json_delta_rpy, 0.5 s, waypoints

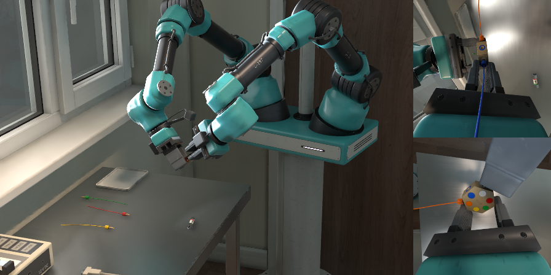R 711 -7 897, -1 64 -77, 87 39 31, 45. L 713 40 938, 0 -76 -65, 30 62 -72, 15. Camera 2128 1088 1611, -77 -55 -34, -57 82 -2

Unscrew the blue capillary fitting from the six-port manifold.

{"right": {"position": {"x": 0.9, "y": -0.4, "z": 0.5}, "rotation": {"roll": 0.2, "pitch": 0.1, "yaw": -0.2}, "grip": 0.37}, "left": {"position": {"x": -9.8, "y": -6.9, "z": 8.0}, "rotation": {"roll": 19.2, "pitch": -40.9, "yaw": -48.0}}}
